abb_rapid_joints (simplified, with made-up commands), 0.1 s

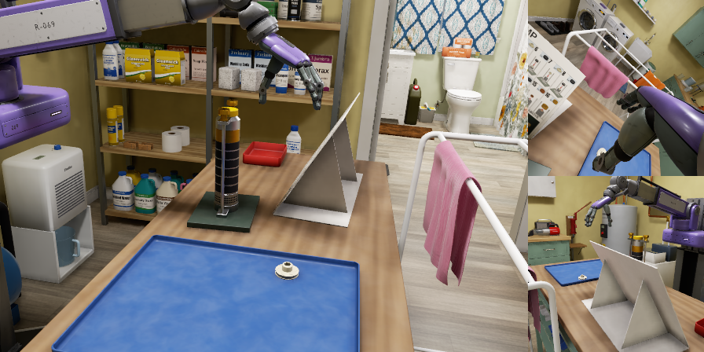R joints -3 102 113 -2 -65 3, 743 44 324, 0 0 -100, 100 0 0, 93, tips 15 -10 122, 21 103 119, 4 105 123, -13 105 119, -28 101 98. Torso joints 705. Base. Camera 867 -907 503, -17 92 -34, 98 19 5
MoveAbsJ [-2.6,101.7,112.7,-1.7,-64.8,2.8], v10, fine, tool0;
g_MoveTo 93.1;
Set_thumb [14.9,-9.7,122.0];
Set_index [21.3,103.4,119.1];
Set_middle [3.9,105.1,122.9];
Set_ring [-12.5,105.4,119.5];
Set_little [-28.4,101.5,98.4];
Set_torso [705.2];
Set_base [0.0,0.0,0.0];

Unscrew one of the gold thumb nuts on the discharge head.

MoveAbsJ [-2.7,101.7,113.4,-1.8,-64.8,2.9], v300, fine, tool0;
Set_base [-22.8,-38.0,0.0];
